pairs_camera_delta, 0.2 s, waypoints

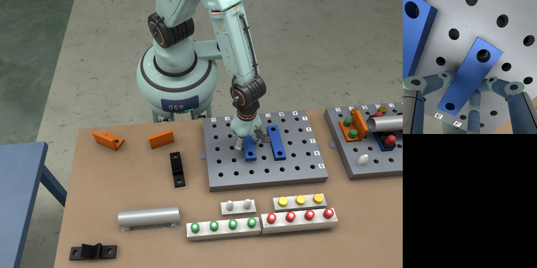R 145 28 1080, 7 59 81, -99 12 0, 27, tips 0 -32 146, 9 14 141, -8 14 141. Base. Camera 961, -3 -59 -81

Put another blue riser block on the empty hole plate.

position x=+0 y=+0 z=+0 rotation rx=+0.0 ry=+0.1 rz=-0.2 grip=-15 thumb thumb_x=+0 thumb_y=+27 thumb_z=-12 index index_x=-8 index_y=-17 index_z=-8 middle middle_x=+8 middle_y=-18 middle_z=-8 | base forward=+0 left=+0 turn_left=+0.0
